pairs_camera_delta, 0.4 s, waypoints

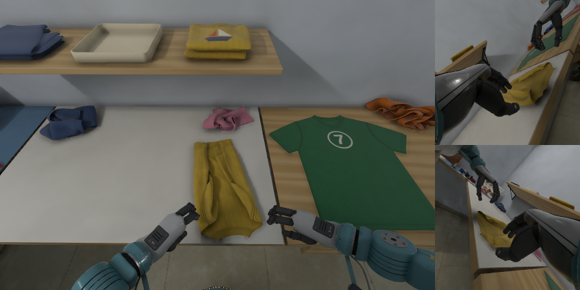R 163 215 529, -45 34 83, -72 -69 -11, 38, tips 15 20 124, 22 73 125, 4 74 125. L -75 208 520, 30 21 93, -51 86 -3, 37, tips 15 -21 124, 21 -73 125, 4 -73 125. Base. Head 0 50. Camera 604, 0 -65 -76

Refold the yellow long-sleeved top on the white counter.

R: position x=+0 y=+0 z=+0 thumb thumb_x=+0 thumb_y=+0 thumb_z=+0 index index_x=+0 index_y=+0 index_z=+0 middle middle_x=+0 middle_y=+0 middle_z=+0 | L: position x=+15 y=+19 z=-8 rotation rx=-2.5 ry=+3.3 rz=+4.4 grip=+1 thumb thumb_x=+0 thumb_y=+0 thumb_z=+0 index index_x=+0 index_y=+0 index_z=+0 middle middle_x=+0 middle_y=+0 middle_z=+0 | base forward=+0 left=+0 turn_left=+0.0 | head pan=+0.0 tilt=-0.1
